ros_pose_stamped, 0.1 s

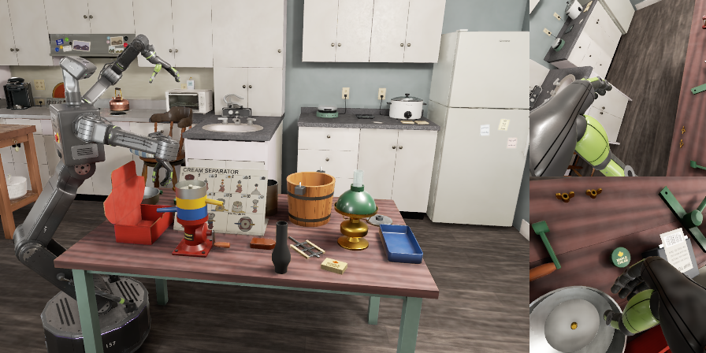R 346 -99 136, -47 5 -88, 88 -10 -47, 27, tips 16 26 125, 21 68 126, 4 68 126, -12 68 122, -28 70 109. L 483 80 610, 0 0 -100, -100 0 0, 96, tips 15 29 113, 21 -122 114, 4 -122 115, -13 -123 111, -29 -119 91. Base. Camera -276 -1942 748, 54 79 -30, 82 -57 1
right_pose: {position: {x: 0.3465, y: -0.0986, z: 0.1364}, orientation: {x: -0.722, y: -0.648, z: 0.162, w: 0.182}}
right_gripper: {position: 0.0268}
right_thumb: {thumb_x: 0.0155, thumb_y: 0.0260, thumb_z: 0.1245}
right_index: {index_x: 0.0207, index_y: 0.0676, index_z: 0.1256}
right_middle: {middle_x: 0.0036, middle_y: 0.0679, middle_z: 0.1258}
right_ring: {ring_x: -0.0121, ring_y: 0.0679, ring_z: 0.1219}
right_little: {little_x: -0.0277, little_y: 0.0701, little_z: 0.1090}
left_pose: {position: {x: 0.4830, y: 0.0800, z: 0.6100}, orientation: {x: -0.707, y: 0.707, z: 0.000, w: 0.001}}
left_gripper: {position: 0.0960}
left_thumb: {thumb_x: 0.0151, thumb_y: 0.0286, thumb_z: 0.1133}
left_index: {index_x: 0.0207, index_y: -0.1216, index_z: 0.1141}
left_middle: {middle_x: 0.0043, middle_y: -0.1221, middle_z: 0.1149}
left_ring: {ring_x: -0.0125, ring_y: -0.1228, ring_z: 0.1113}
left_little: {little_x: -0.0288, little_y: -0.1187, little_z: 0.0906}
base: {forward: 0.0000, left: 0.0000, turn_left: 0.000}

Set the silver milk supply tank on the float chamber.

right_pose: {position: {x: 0.3453, y: -0.0984, z: 0.1178}, orientation: {x: -0.723, y: -0.647, z: 0.160, w: 0.181}}
right_thumb: {thumb_x: 0.0154, thumb_y: 0.0261, thumb_z: 0.1245}
right_ring: {ring_x: -0.0121, ring_y: 0.0674, ring_z: 0.1218}
right_little: {little_x: -0.0271, little_y: 0.0699, little_z: 0.1091}
left_pose: {position: {x: 0.4830, y: 0.0803, z: 0.6098}, orientation: {x: -0.707, y: 0.707, z: -0.001, w: 0.001}}
left_thumb: {thumb_x: 0.0155, thumb_y: 0.0288, thumb_z: 0.1131}
left_middle: {middle_x: 0.0043, middle_y: -0.1220, middle_z: 0.1149}
left_ring: {ring_x: -0.0129, ring_y: -0.1226, ring_z: 0.1119}
left_little: {little_x: -0.0285, little_y: -0.1187, little_z: 0.0914}
